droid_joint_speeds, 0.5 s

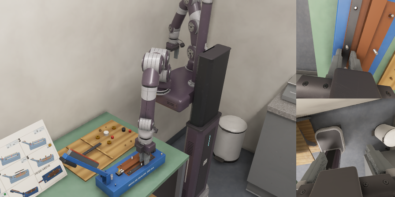R joints 20 10 6 137 0 27 -20, 303 -278 253, 0 0 -100, 0 -100 0, 94. L joints 118 41 22 105 -1 12 -30, -106 498 81, 0 -1 -100, 100 -7 0, 20. Torso joints 780. Base. Camera -810 1409 1127, 52 -68 -51, -77 -63 5

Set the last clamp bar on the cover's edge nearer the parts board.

[0.00, 0.00, 0.00, 0.00, 0.00, 0.00, 0.00, 0.00, -0.41, -0.21, 0.03, 0.18, 0.01, 0.01, 0.42, 0.75, 0.000, 0.000, 0.000, 0.000]
